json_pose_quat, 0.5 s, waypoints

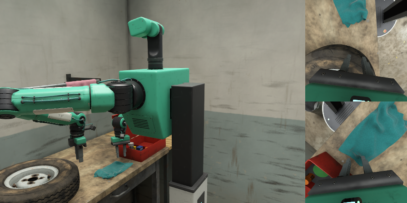R 392 -116 64, -5 3 -100, 52 85 0, 34. L 398 202 160, 0 -1 -100, -93 37 0, 35. Base. Camera -548 971 656, 53 -83 -17, -84 -54 -2
{"right": {"position": [0.392, -0.116, 0.064], "rotation": [0.029, -0.271, -0.962, -0.010], "gripper": 0.034}, "left": {"position": [0.398, 0.202, 0.160], "rotation": [0.004, 0.560, -0.828, 0.004], "gripper": 0.035}, "base": [0.000, 0.000, 0.000]}

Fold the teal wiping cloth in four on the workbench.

{"right": {"position": [0.394, -0.120, 0.069], "rotation": [0.039, -0.440, -0.897, -0.019], "gripper": 0.031}, "left": {"position": [0.392, 0.144, 0.098], "rotation": [0.024, 0.686, -0.727, 0.025], "gripper": 0.031}}
